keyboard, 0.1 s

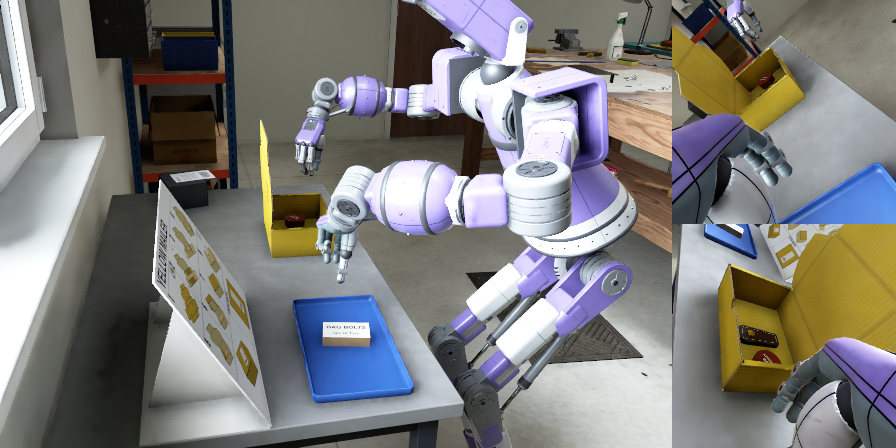R -53 540 1697, 0 100 0, -41 -1 -91, 31, tips 15 24 124, 24 70 125, 6 70 125, -10 40 66. L 14 544 1090, -9 100 2, 24 4 -97, 60, tips 15 -9 124, 24 -84 125, 6 -85 125, -10 -40 66. Base. Camera 655, 1 39 92, 100 -2 0

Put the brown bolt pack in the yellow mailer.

L> d5 s22 k1 e3 j1
